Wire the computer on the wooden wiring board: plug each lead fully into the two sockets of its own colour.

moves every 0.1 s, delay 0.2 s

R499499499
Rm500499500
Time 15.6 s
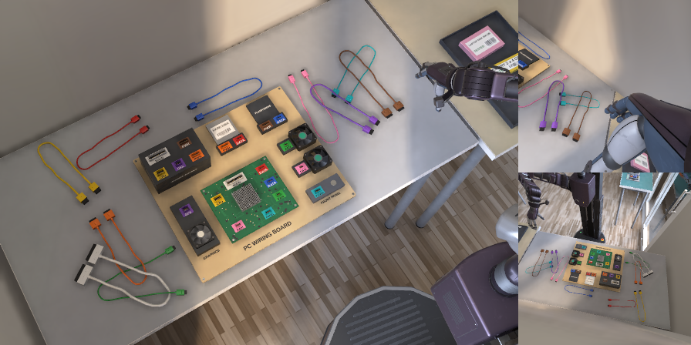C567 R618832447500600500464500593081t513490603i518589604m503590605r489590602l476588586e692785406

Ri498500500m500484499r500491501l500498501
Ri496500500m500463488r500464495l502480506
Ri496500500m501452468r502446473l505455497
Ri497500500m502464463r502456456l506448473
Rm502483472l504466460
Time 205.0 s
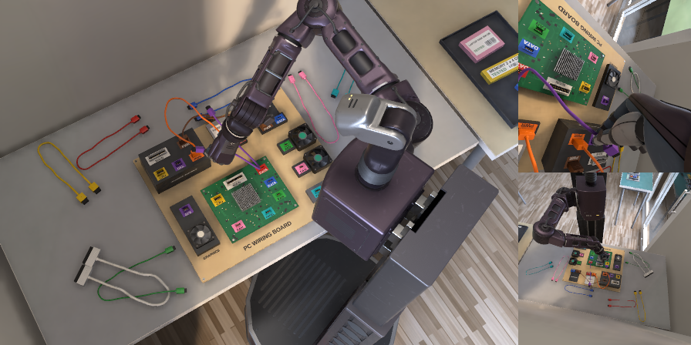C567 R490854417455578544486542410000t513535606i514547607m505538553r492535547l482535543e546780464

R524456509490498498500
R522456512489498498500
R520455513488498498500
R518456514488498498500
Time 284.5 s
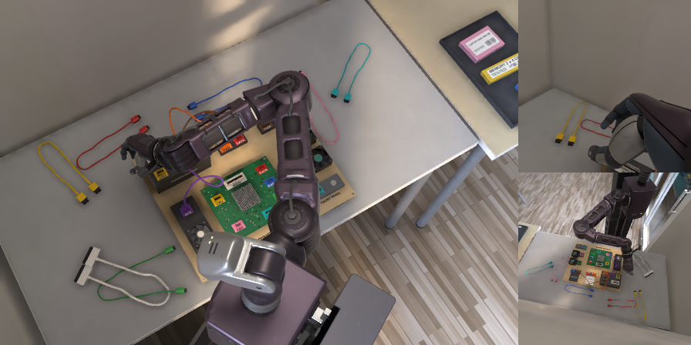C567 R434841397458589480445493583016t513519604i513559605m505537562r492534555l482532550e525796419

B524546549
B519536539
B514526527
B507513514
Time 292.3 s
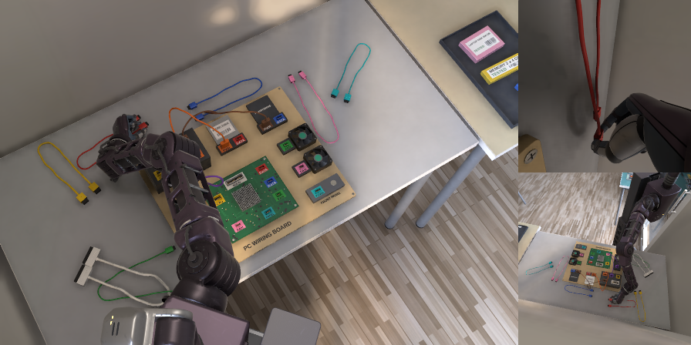C567 R436890450562559551436502577005t513527604i513552605m505537554r492534549l482534544e469814393

R502453499501500502500i501493498r499501499
R502443499501500504500t501507498i501492498
R504438499501500506500t501509497i501491497m500501499l500501499e534467511
R506437499501500508500t501511497i502489497r500501499e536469508
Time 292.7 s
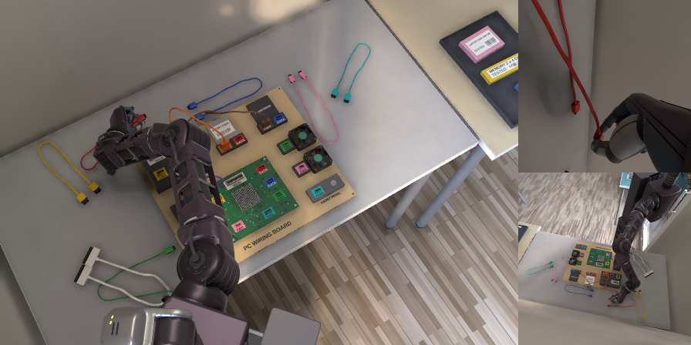C567 R436876450561560552436500576004t513527604i513552605m505537554r492535548l482534544e475807396

R511438498501500512500t501512496i502488496
R517442497501501516500t501514496i502486495
R527453496501503521500t501515495i502484494
R535469495500506525500t502515495
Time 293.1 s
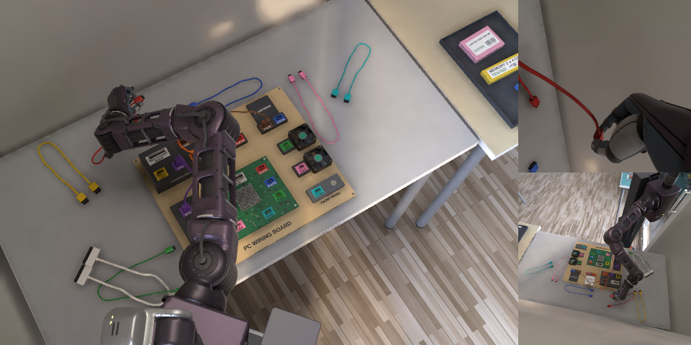C567 R439850449551568552436490576004t513528604i513551605m505538553r491536547l482535543e490794400

R540483495498509527500
R543493495497511528500i503485494
R543498495496513527500t501512496i502487495m500500499l500500499
R542499495496514525500t501507498i502492498
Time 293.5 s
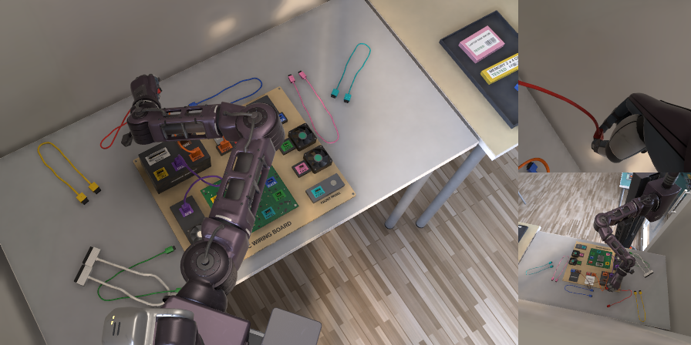C567 R453839448528583547451470582004t513528604i513551605m505538553r491536547l482535543e514789397

R541499495496516524500t501506498i501494498
R540499495496518523500m500500501l500500501
R538499495496519522500
R536500495496520521500e528518475
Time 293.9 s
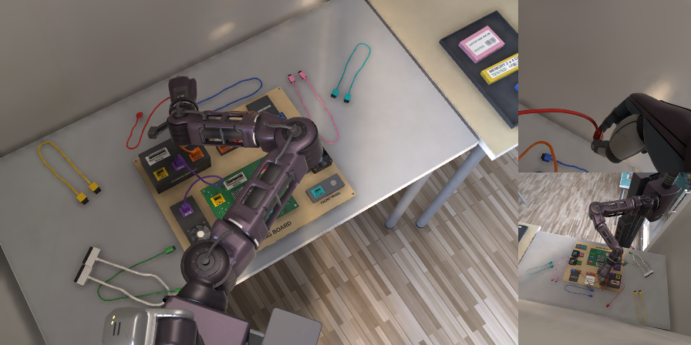C567 R472839445502592538488462592005t513527604i514551605m505538552r491536547l481535543e536787385

R535500495496521520500
R533501495497521520500
R530501496498522519500
R527503496498523518500
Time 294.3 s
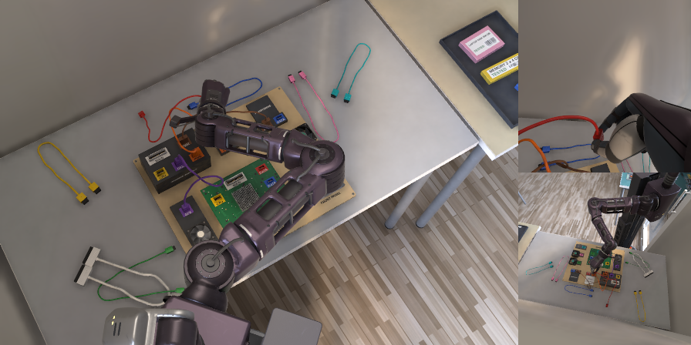C567 R487839444485592535526470592005t513527604i513552605m505538553r491536547l481535543e547793375

R525508495498523518500e508504489
R522514495500523517500e505496494
R520526496501524516500e500503499
R516538497501524515500
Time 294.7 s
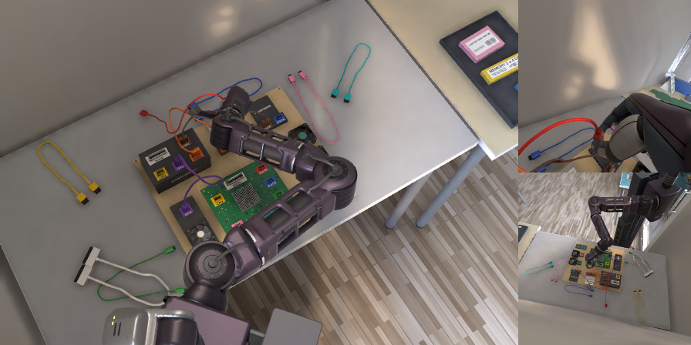C567 R496841442474588539557482580005t513527604i513552605m505538553r491536547l481535543e551796370

R511549498501521514500
R507556498501517511500t501508498i501492498e490535502
R503556498501511507500t501507498e488536501
R501552498501507504500t501509497i501491497e486525506
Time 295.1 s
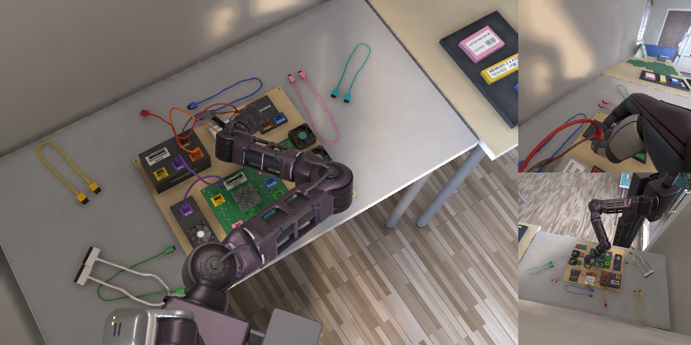C567 R503862442470581550583497555005t513527604i513552605m505538553r491536547l481535543e549805370

R500541498t501511497i501489496l501500499e489518504
R500529499t502512496i502488495e493540484
R499516499t502514496i502486495m500500499e496539479
R499506497t502516495i502485495e497520489
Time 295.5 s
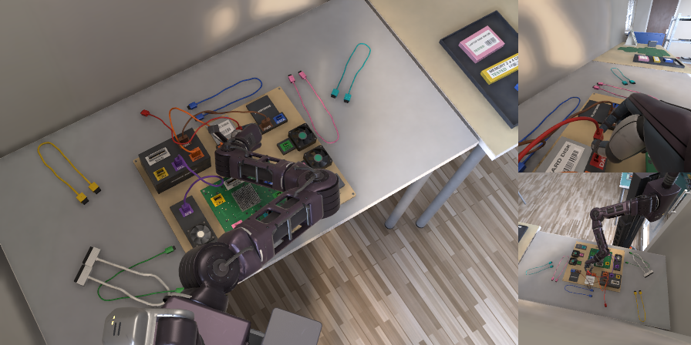C567 R504878442470579553587499550004t513527604i513551605m505538553r491536547l482535543e545813371

R499500499t502513496i502488496e499503499
Rt501508498i501492498
R499500500t501505498i501493498
R500504500503500501500m500500501l500500501e499509493
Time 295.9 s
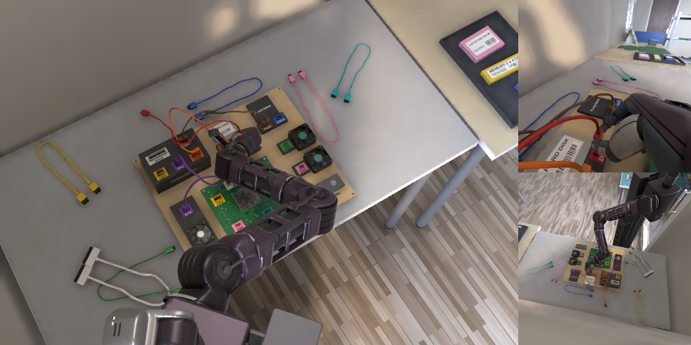C567 R504881441470579553587499550004t513528604i513551605m505538552r491536547l482535543e544823366

R500508499505499503500i501493498e498517487
R499507499t501507498e498514489
R499505499e498509494
R499504499501500500500e497508496
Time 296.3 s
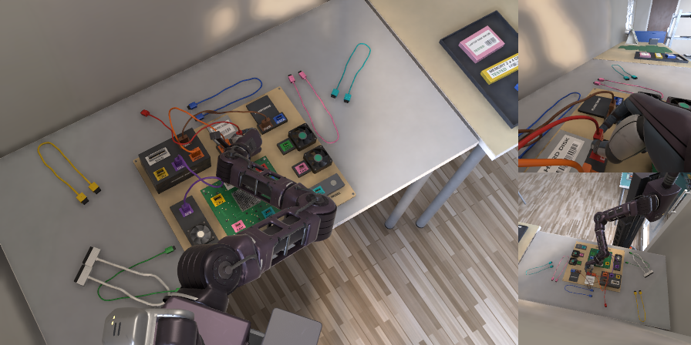C567 R504884442468576556586499551005t513527604i513551605m505538553r491536547l482535543e544828362

R499506499e497509495
Re497507497
hold
Ri501493498
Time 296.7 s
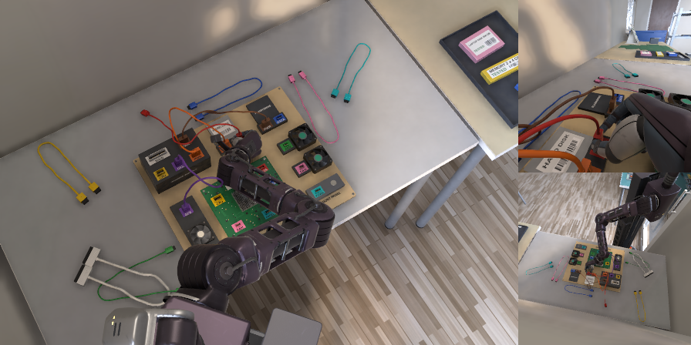C567 R504886442468576557586499551005t513527604i513551605m505538553r491536547l482535543e543831360

Rt500507499
R499501500t500508498i501492497
R499502500t500511497i502489496
R498504500t500514495i502487495e496507497
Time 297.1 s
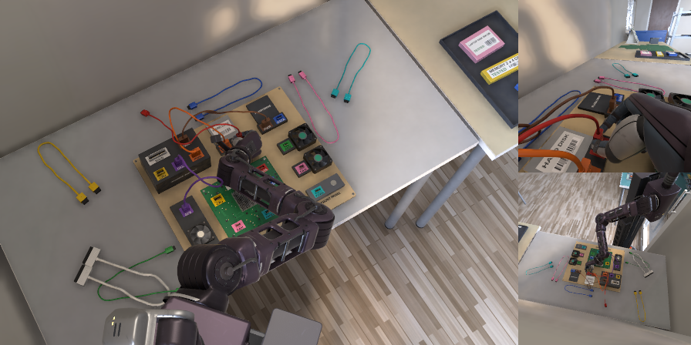C567 R504886442467576557586499551005t513527604i513551605m505538553r491536547l482535543e543831360

R498506500500500499500t501517494i503485494l500500499e495510495
R499508500t501519493i503482493e495510495
Rt501521492i504479491e496506497
Rt501523490i504477490m500500499
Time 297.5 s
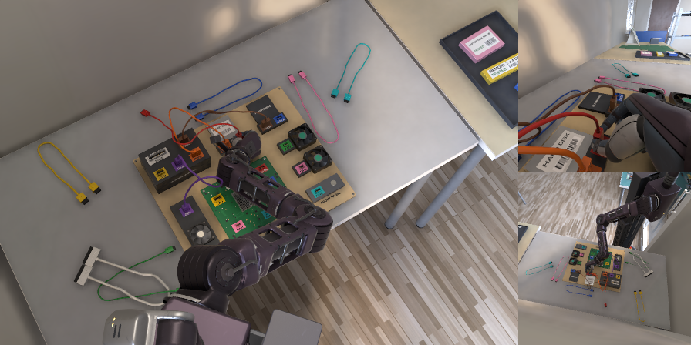C567 R504886442468576557586498551004t515528604i514551605m505538553r491536547l481535543e541834358

Rt500524489i504476489
hold
Rt499523490i504476489
Rt500525488i504474486
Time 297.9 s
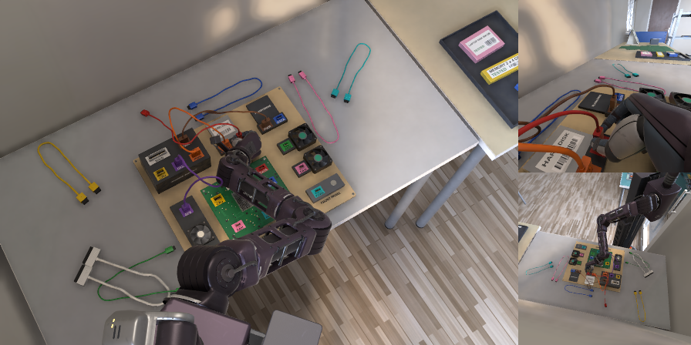C567 R504887442468576557586498551003t515529604i514551605m505538552r491536547l481535543e541834358

R499507501499499499500t500527487i504472485
R499509500500498498500e497506497
R499510500500498498500e496509495
R499511500500499498500t501528486e496509495
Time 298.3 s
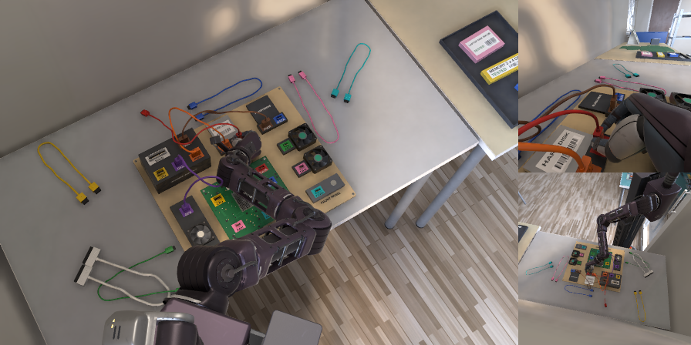C567 R504887442468575557585497552003t515529603i513551605m505538552r491536547l481535543e541834358

Re496506497
hold
R499510501
hold
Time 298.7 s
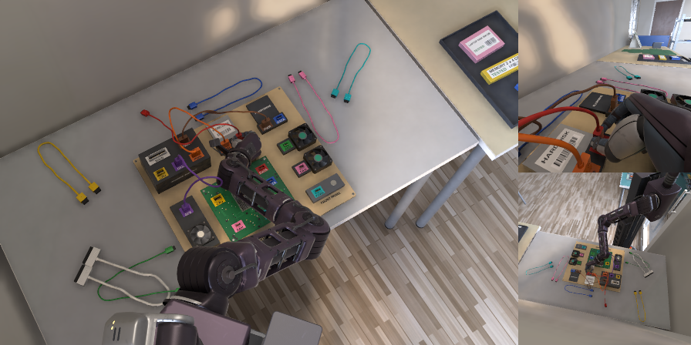C567 R504887442468575558585495553003t516529603i513551605m505538552r491536547l481535543e540836356

R499510501498500500500
R499511501
R499512501
hold
R499511501
R500502500
R500495500
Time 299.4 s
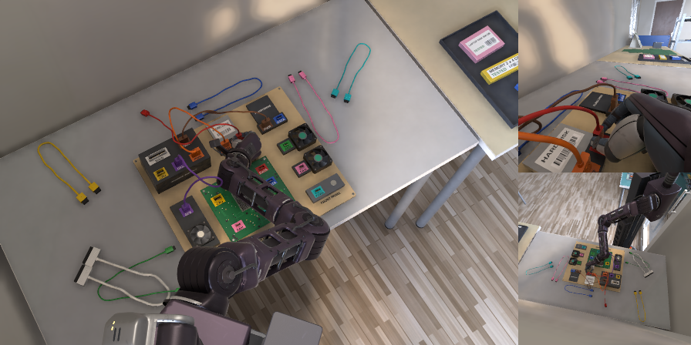C567 R503887441468575558584495553002t517529603i513551605m505538552r491536547l481535543e540836356

R500494500
hold
hold
hold
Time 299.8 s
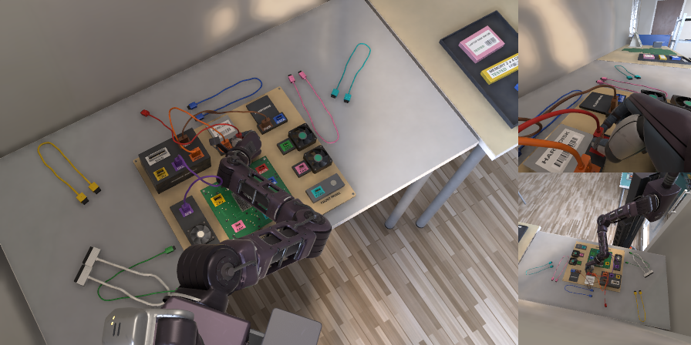C567 R504886442468576556584496553003t514529604i513551605m505538552r491536547l481535543e541835356

R499498499t502515494i503485494
R501497498t501500500i500499500
R506494491t500498500i500502500e510491497
R514489484t500497500i500504500e519482494
R526484483t499491500i499510500m500500502r500500501l500500501e527469494
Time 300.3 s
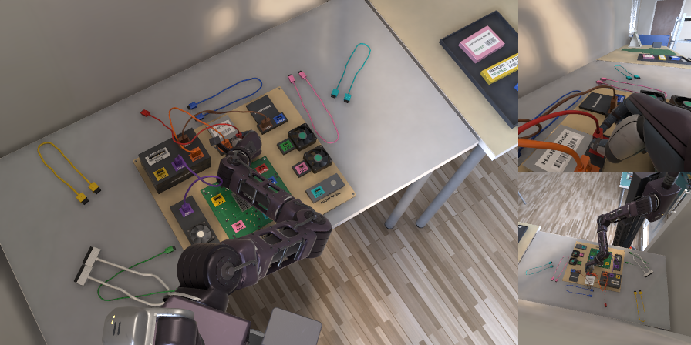C567 R504886441468576556585496553006t515526604i513552605m505538552r491536547l481535543e541835356

R535480490i500508500m500499506r500499504l501497503e528462494
R539477497t499493500m500499507r500499503l500499503e525464491
R540476501t499497500i500502500m500499506r500498505l501499505e521469488
R537478502m500500504r500499504l501500504e517472489
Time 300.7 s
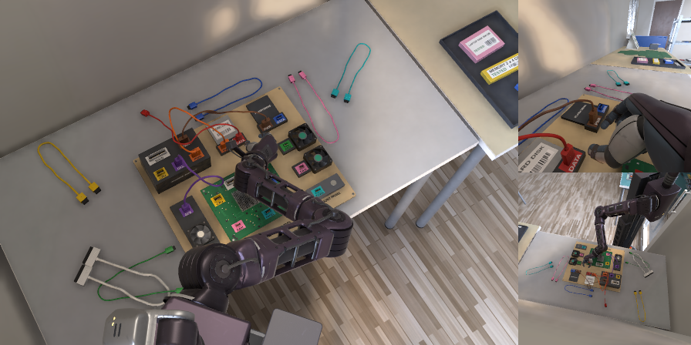C567 R518877436468576556585496553018t514518604i513560605m505537557r492535550l482533545e554820352

R534479502m500500503r500499504e514472491
R527483502r500500502l500499502e510475495
R520488501r500500502l500500501e506480499
R510493501r500500501l500500501
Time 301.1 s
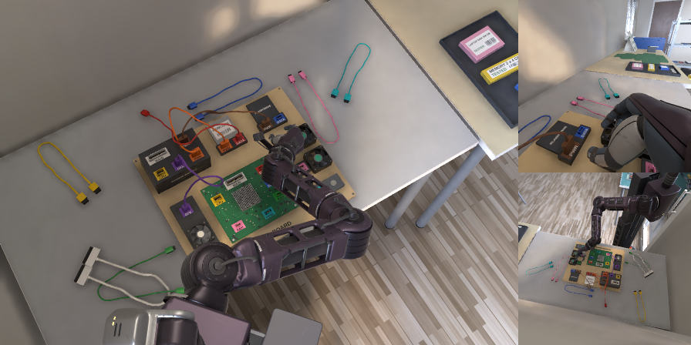C567 R533869437468576556584496553019t513517604i513561605m505537562r492534554l482533549e560809349

hold
hold
hold
R499500499
hold
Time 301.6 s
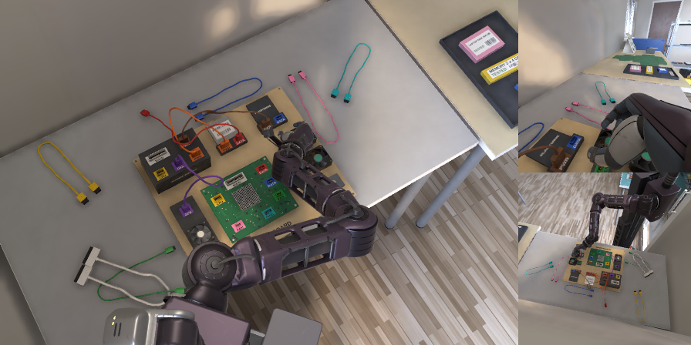C567 R535867438468576556585496553019t513517604i513561605m505537562r492534555l482533550e561805349

R499501499
hold
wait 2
R501486502500500499500t500502500i500498500
R503474509500499498500t500507499i501493499m500500499r500500498l500500499
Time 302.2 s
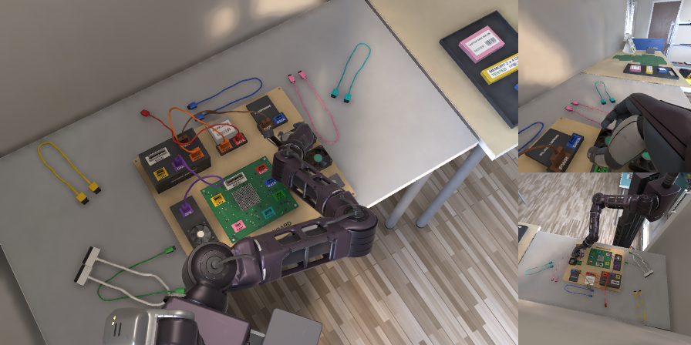C567 R536868438468576556585496553019t513517604i513561605m505537562r492534555l482533550e561806348

R503470526499497494500t500502500i500498500m500500501r500500499l501500500
R501473543499495490500t500499500i500502500r500500501
R487477551499495488500i499504501m500500501r500500501l500500501
R472481549499495490500
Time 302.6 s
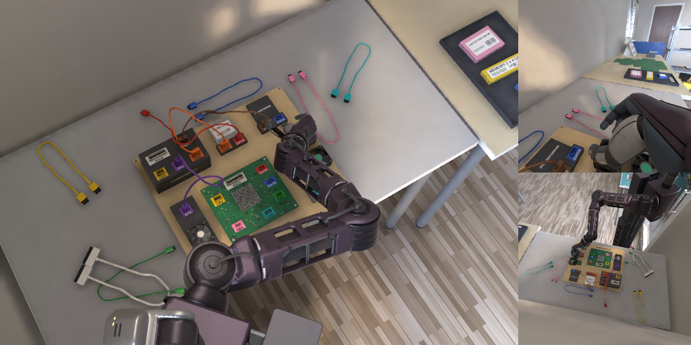C567 R537860442470578555583493555013t513521604i513557605m505536561r492534554l482533549e561799352

R460483542499495492500
R452485537499495493500
R448489531498496494500
R444493527498496495500
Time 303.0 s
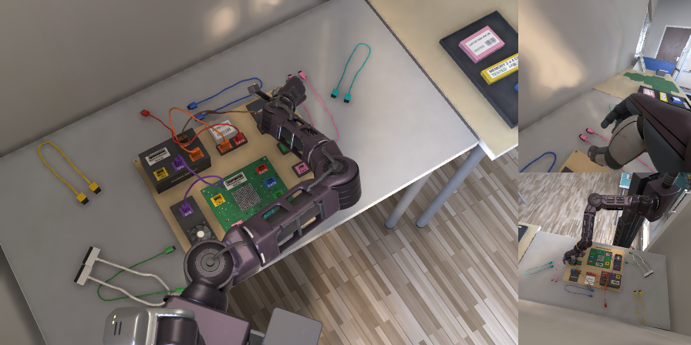C567 R526851464478583551576482562018t513518604i513561606m505536563r492534555l482533550e547792375

R443496521497496496500
R440497518497496497500
R439499513497496498500
R439502509496496498500
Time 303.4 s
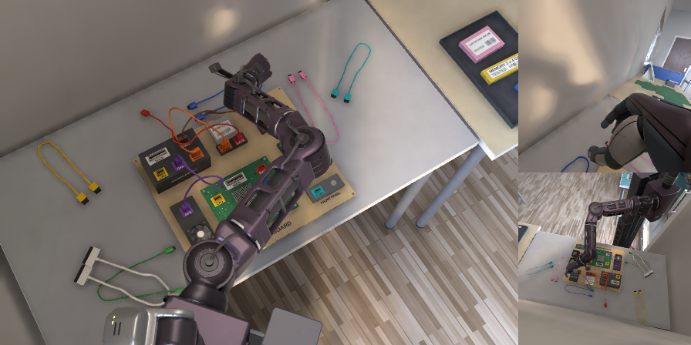C567 R506849474480586547572480567018t513518604i513561606m505536563r492534555l482533550e535791386

R439504505495496498500
R439506500495496499500
R440508495494496500500
R442511490493496500500
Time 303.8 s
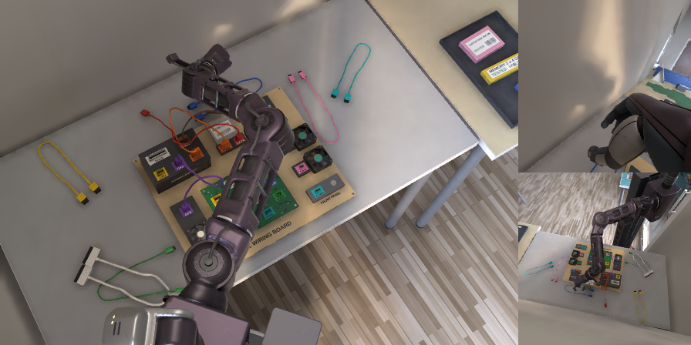C567 R477850479480590540567483573018t513518604i513561606m505536563r492534555l482533550e511791397

R445516485493497500500
R448522479492497500500
R457531475492497500500
R467538473492497500500
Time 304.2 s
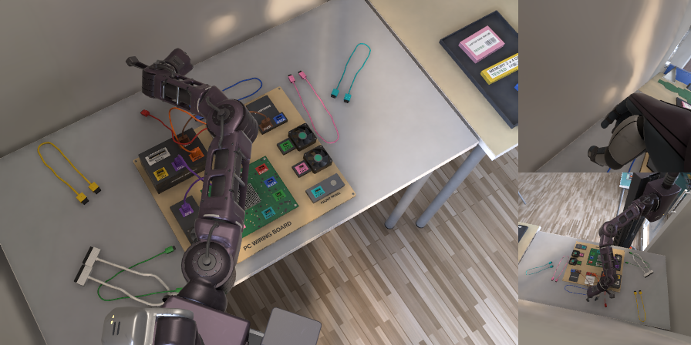C567 R453856474478593530563490577018t513518604i513561606m505536563r492534555l482533550e493793400

R478543475493498500500e471513498
R488544481495499500500
R495538489
R499529495
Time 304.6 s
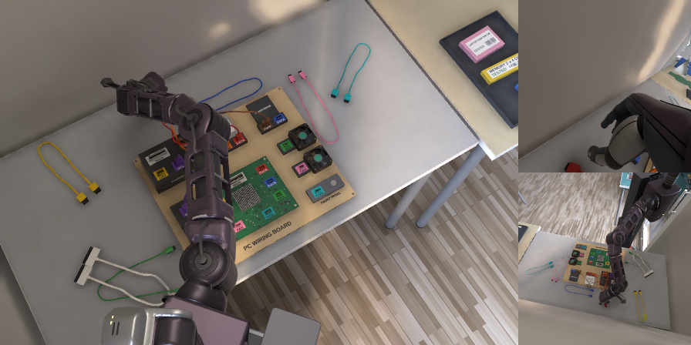C567 R441871465478596520560498580018t513518604i513561606m505536563r492534555l482533550e484797400

R500515498
hold
hold
hold
